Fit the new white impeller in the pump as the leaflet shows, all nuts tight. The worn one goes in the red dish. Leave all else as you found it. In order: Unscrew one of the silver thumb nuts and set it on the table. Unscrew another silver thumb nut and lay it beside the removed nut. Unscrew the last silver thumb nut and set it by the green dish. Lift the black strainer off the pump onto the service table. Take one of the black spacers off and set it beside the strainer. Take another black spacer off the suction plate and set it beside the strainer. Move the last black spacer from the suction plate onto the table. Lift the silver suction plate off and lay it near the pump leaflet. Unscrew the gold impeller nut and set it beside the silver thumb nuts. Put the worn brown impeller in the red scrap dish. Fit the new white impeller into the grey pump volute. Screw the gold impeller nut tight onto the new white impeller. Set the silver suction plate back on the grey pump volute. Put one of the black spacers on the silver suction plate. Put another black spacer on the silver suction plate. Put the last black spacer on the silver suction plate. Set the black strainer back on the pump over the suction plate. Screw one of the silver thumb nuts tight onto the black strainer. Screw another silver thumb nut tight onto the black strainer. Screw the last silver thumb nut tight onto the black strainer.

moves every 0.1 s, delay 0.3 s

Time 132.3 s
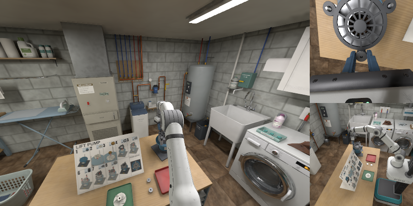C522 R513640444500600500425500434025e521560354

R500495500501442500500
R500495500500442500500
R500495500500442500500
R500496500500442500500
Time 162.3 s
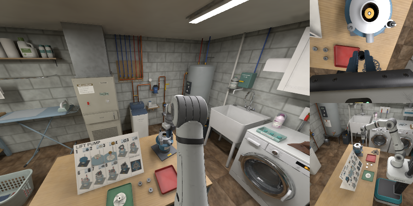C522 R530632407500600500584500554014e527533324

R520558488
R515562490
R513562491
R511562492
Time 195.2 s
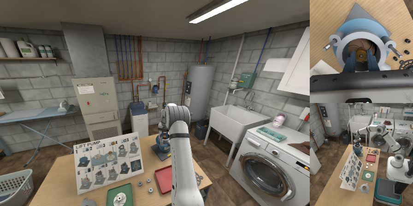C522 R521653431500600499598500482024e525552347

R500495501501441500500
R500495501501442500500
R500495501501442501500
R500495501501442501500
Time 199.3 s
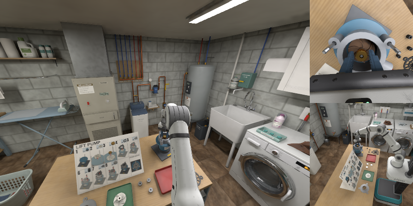C522 R521652431500600500588500453034e525552348

R500500500500558500500
R500500500500558501500
R500500500500558500500
R500499500500558500500
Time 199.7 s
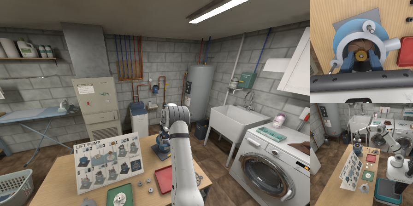C522 R521652431501600500525500403034e525552348

R500499500500558500500
R500499500500558500500
R500500500500554500466
R500500500500535500500
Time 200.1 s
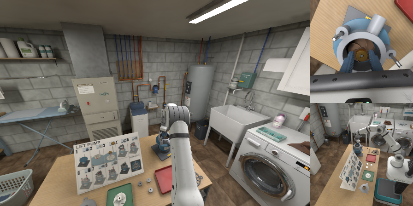C522 R521652431500600500445500417034e525552348

R500500500500514500500
hold
R500499500500496500500
R500498500500477500500
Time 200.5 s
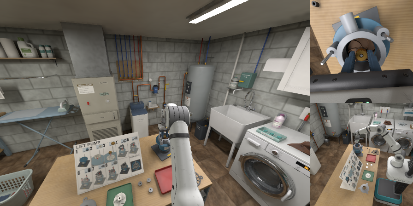C522 R521652431500600500404500473027e525552348

R500497500500456500500
R500496500500444500500
R501495500501442500500
R501495500501442500500
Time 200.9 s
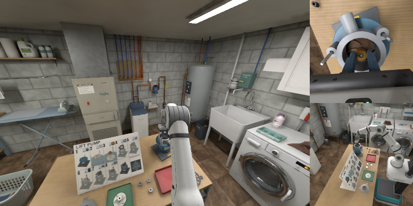C522 R521652431500600500407500463026e525552348

R501495500500442500500
R501495500500442500500
R501495500501442500500
R501495500501442500500
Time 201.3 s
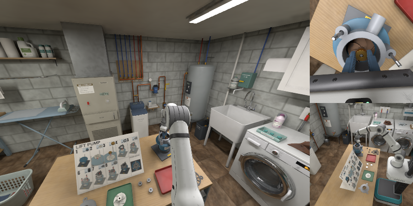C522 R521652431500600500463500407026e525552347

R501495500501442500500
R501495501501442500500
R501495501501442500500
R501495501501442500500
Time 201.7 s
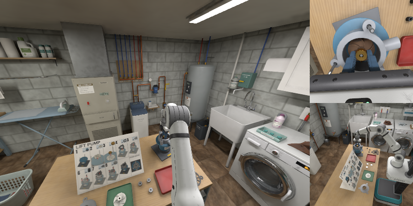C522 R521652431500600500544500410026e525552347

R501495501501442500500
R500495501501442500500
R500495501501442500500
R500495501501441500500
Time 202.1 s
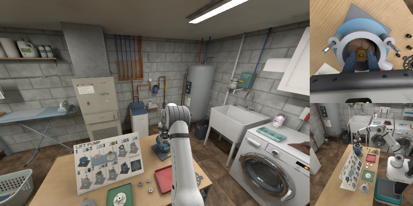C522 R521652431500600499596500472026e525552347

R500495501501441501500
R500495501501442501500
R500495501501442500500
R500495501501442500500
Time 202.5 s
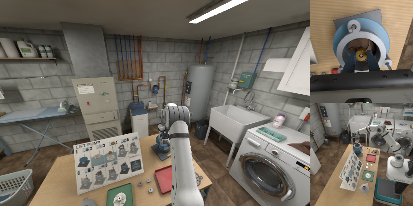C522 R521652431501600499585500553026e525552347

R500495501501442500500
R499495500501442500500
R499495500501442500500
R499496500501442500500
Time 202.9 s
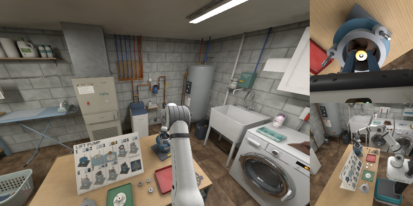C522 R521652431500600500518500598026e525552347

R500496500501442500500
R500496500500442500500
R500496500500446500500
R500496500501465501500
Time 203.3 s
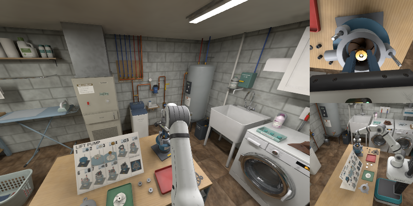C522 R521652431501600500439501579026e525552347

R500496500501486500500
hold
R500496500500500500500
hold
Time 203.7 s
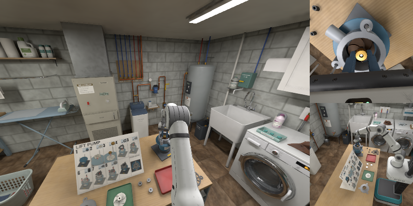C522 R521652431500600500402500521026e525552347

hold
R500496500500500500510
R500496500500500500508
hold
hold
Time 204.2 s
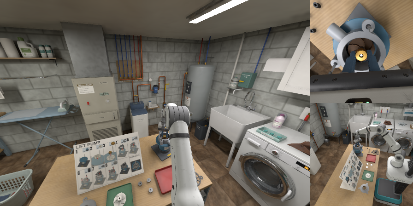C522 R521652431500600500402500518026e525552347

R500502499500504500500
R500502499500524500500
R500502499500545500500
R500503499500555500500
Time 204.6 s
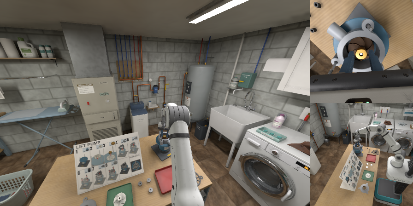C522 R521651431500600500402500519034e525552347

R500502500500557500500
R500500500500558500500
R500499500500558501500
R500500499500558501500
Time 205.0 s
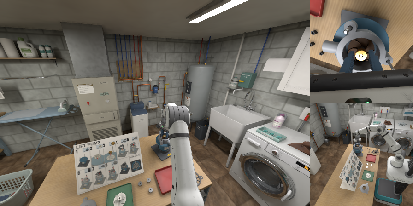C522 R521652431500600500431500572034e525552347

R501500499500558500500
R501500500499558500500
R500499500499558500500
R500500500500558500500
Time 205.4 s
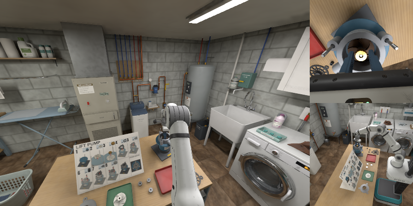C522 R521652431500600500508500600034e525552347

R500499500500558500500
R500499499500558500500
R500500500500558500500
R500500500500558500500
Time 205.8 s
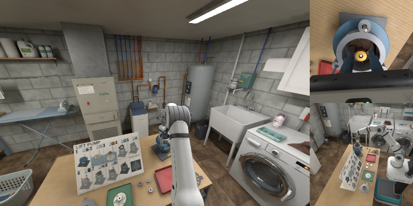C522 R521652431500600500579500561034e525552348

R500500500500558501500
R500500500500558501500
R500500500500558500500
R500499499499558500500
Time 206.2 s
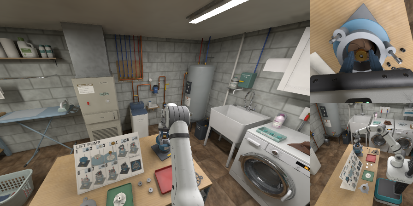C522 R521652431500600500599500483034e525552348

R500499499500558500500
R500500500500558500500
R500500500500558500500
R500500500500558500500
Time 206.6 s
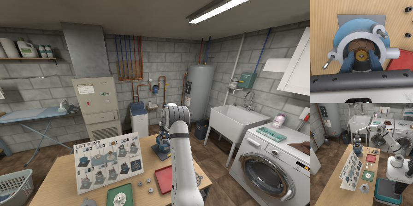C522 R521652431500600500553500416034e525552348

R500499500500558500500
R500499500500558500500
R500500500500558500500
R500500500500558500500
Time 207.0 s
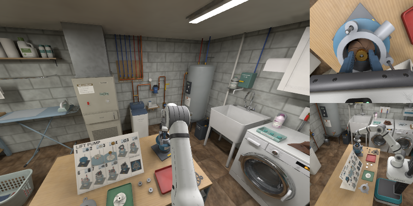C522 R521652431501600500473500404034e525552348

R500500500500555500466
R500499500500535500500
R500500500500514500500
hold
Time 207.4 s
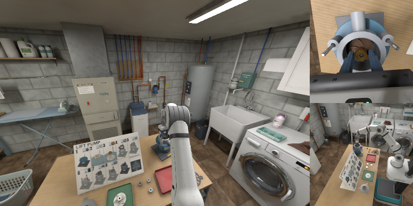C522 R521652431500600500411500455034e525552348

R500499500501496500500
R500498500501476500500
R500497500500455500500
R500496500500445500500
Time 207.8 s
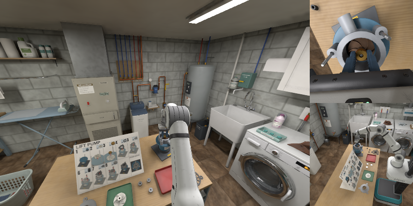C522 R521652431500600500403500475025e525552348

R501495500501443500500
R501495500501442500500
R501495500500442500500
R501495500500442500500
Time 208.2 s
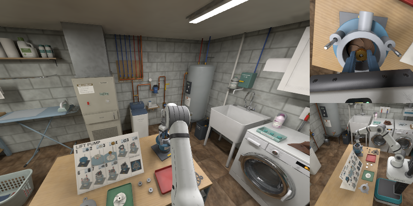C522 R521652431500600500436500423025e525552347

R501495500501442500500
R501495500501442500500
R501495500501442500500
R501495501501441500500
